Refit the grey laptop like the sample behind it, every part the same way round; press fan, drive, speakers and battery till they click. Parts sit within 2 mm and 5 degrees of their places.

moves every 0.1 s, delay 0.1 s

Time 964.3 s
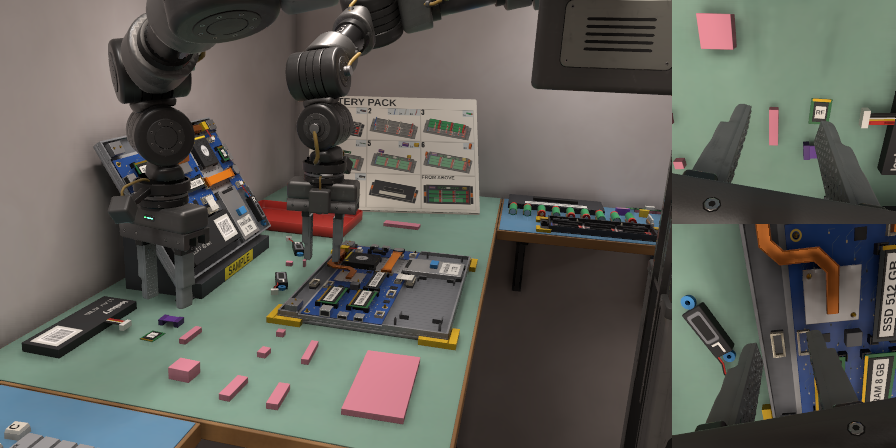C515 R498584515500600500599500488035e519484563 L451580453500600500414500551050e477483406

R486499561500489500500
R487500561500489500500
R486500561500489500500
R487503559500489500500
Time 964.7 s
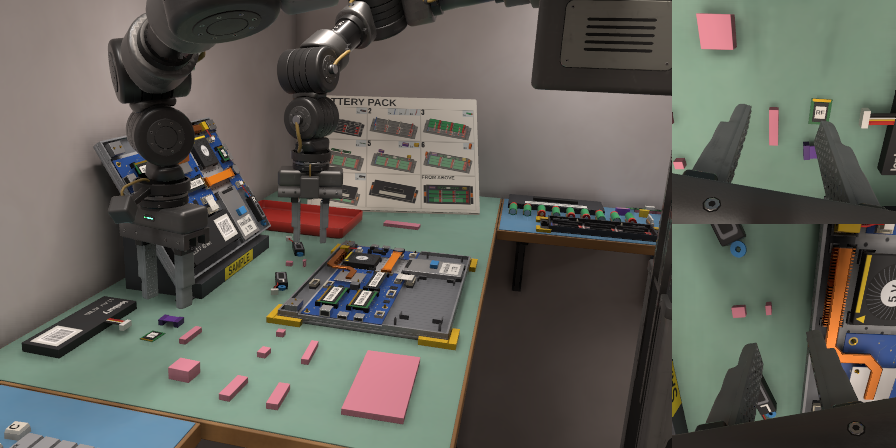C515 R492584539500600500600500504035e524481579 L451580452500600500414500551050e477483406

R487507555500490500500e510494523
R490509545500492500500
R493507531500494501500
R496505517
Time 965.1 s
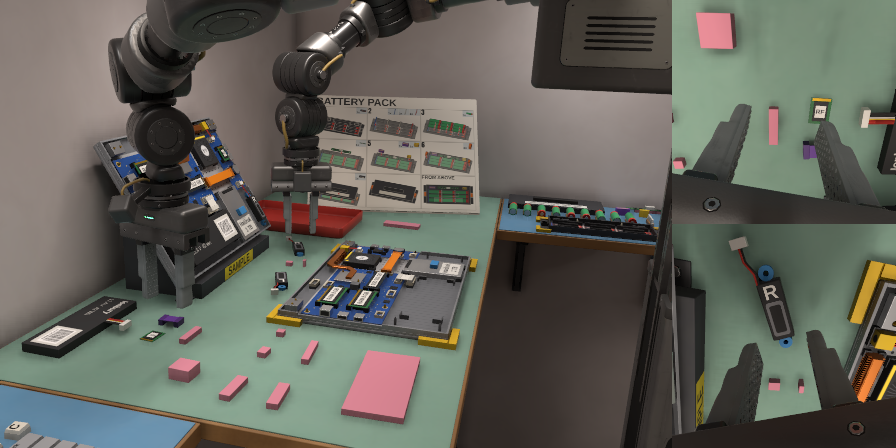C515 R488587557500600500599500515035e527479587 L451580453500600500414500551050e477483406

R498502507
hold
hold
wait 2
R500508500
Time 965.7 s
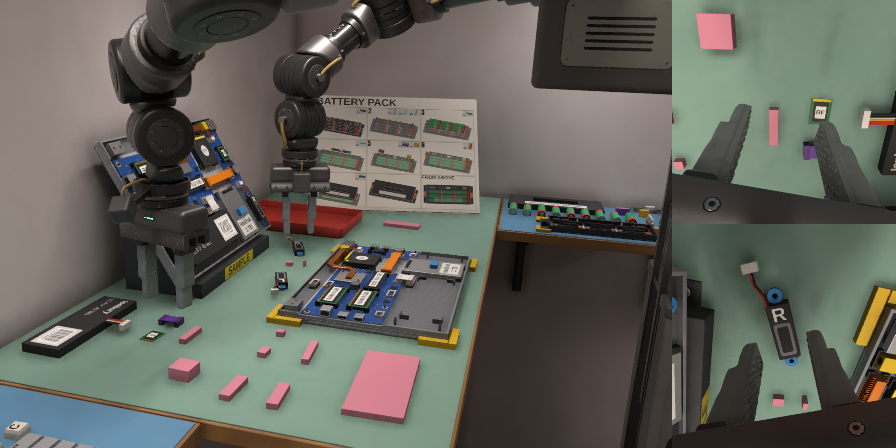C515 R487587559500600500599500516035e527480587 L451580453500600500414500551050e477483406

R500516500
R501519500
R500516500
R500510500501500500500
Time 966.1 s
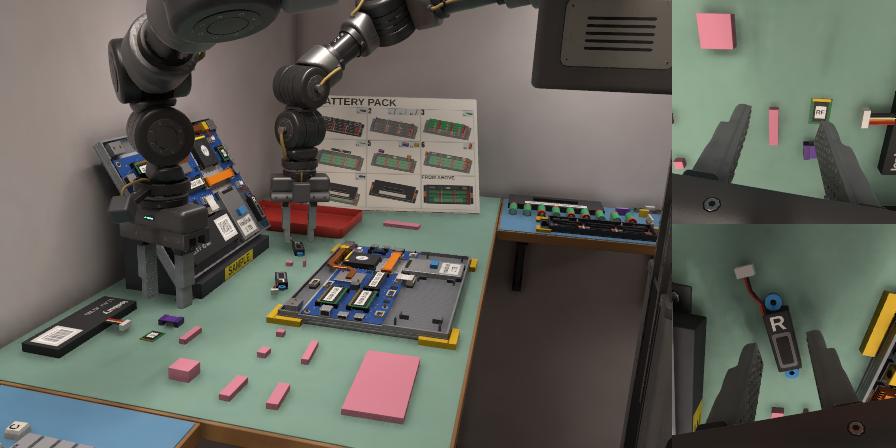C515 R487593559500600500599500516035e527484585 L451580453500600500414500551050e477483406

R501506500
R500502500
hold
hold
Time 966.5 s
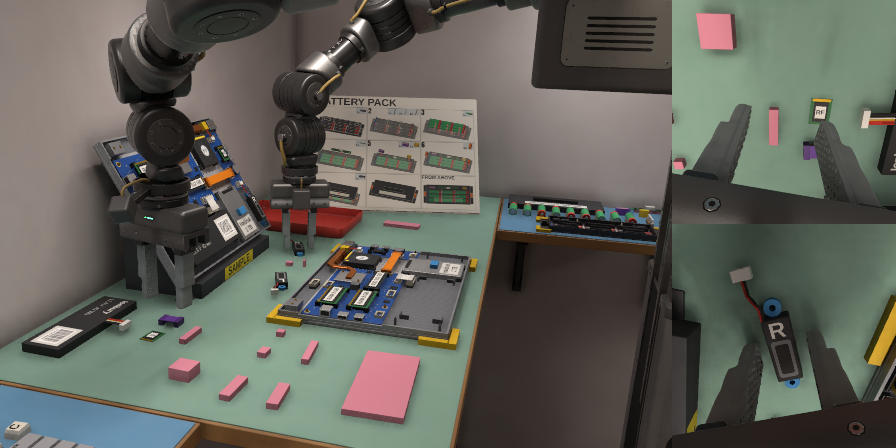C515 R487595559500600501599500516035e527486584 L451580453500600500414500551050e477483406

R500500500500500500477
hold
hold
hold
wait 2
